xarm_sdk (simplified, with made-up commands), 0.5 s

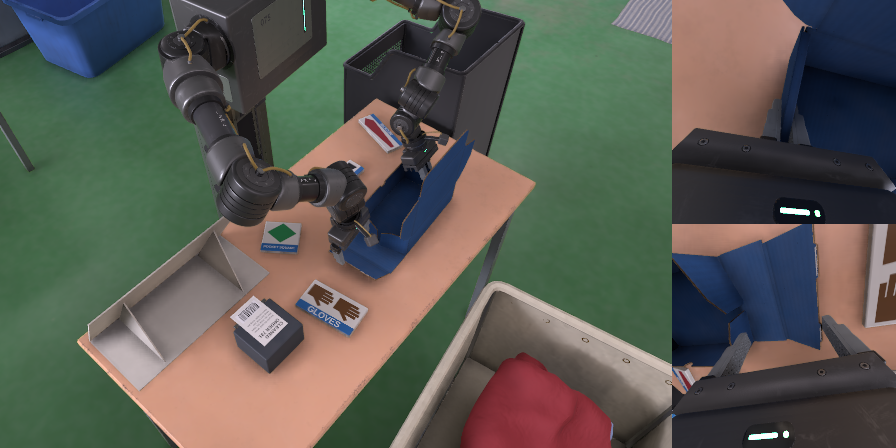R 467 -195 72, 1 19 -98, -2 -98 -19, 100. L 510 140 33, 47 -2 -88, -3 -100 0, 9. Base. Camera 935 -927 1252, -36 51 -78, 82 57 -1
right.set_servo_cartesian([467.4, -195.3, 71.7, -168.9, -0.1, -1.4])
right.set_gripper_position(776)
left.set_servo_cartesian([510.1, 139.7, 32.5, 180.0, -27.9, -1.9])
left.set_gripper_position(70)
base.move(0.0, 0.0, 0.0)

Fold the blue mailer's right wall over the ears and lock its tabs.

right.set_servo_cartesian([469.3, -204.1, 21.0, -176.6, 0.1, -1.5])
right.set_gripper_position(774)
left.set_servo_cartesian([510.3, 139.1, 25.4, 180.0, -27.9, -1.9])
left.set_gripper_position(48)
